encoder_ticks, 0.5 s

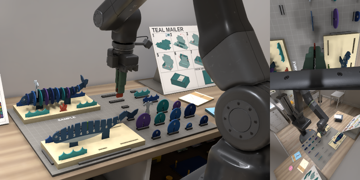R joints 3 39 90 0 51 97, 538 -87 131, 0 0 -100, -99 16 0, 2. Torso joints 476. Base. Camera -161 562 487, 65 -67 -35, -69 -72 9
2077,2493,3074,2045,2625,3149,2,476,0,0,2048

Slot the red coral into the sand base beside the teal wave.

1915,2400,3238,2049,2556,3309,0,476,0,0,2048
